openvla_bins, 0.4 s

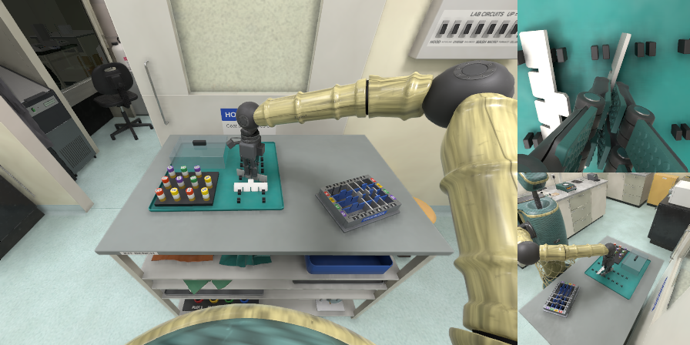R -29 -6 773, 0 75 66, 34 -62 70, 2. Head 11 42. Camera 555, 0 -75 -66

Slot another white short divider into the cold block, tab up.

151 110 99 128 139 138 0 128 128
